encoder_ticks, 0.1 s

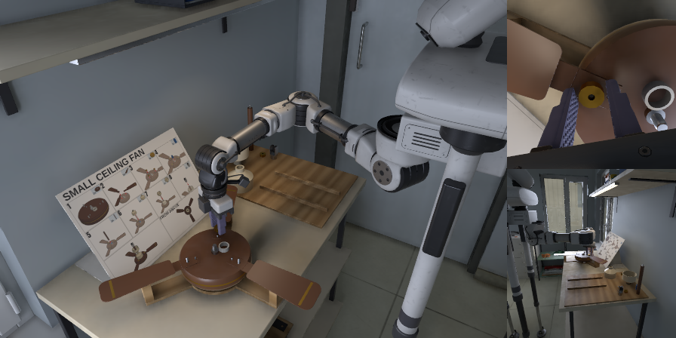R joints 28 93 -92 113 -88 88 -164, 646 212 893, 0 -1 -100, -93 38 0, 30. Torso joints 632. Base. Camera 102 836 1624, 46 -69 -55, -84 -54 -2
2372,3110,1005,3329,1051,3044,184,30,632,0,0,2048

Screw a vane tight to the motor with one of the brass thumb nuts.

2372,3110,1005,3329,1051,3044,185,0,632,0,0,2048
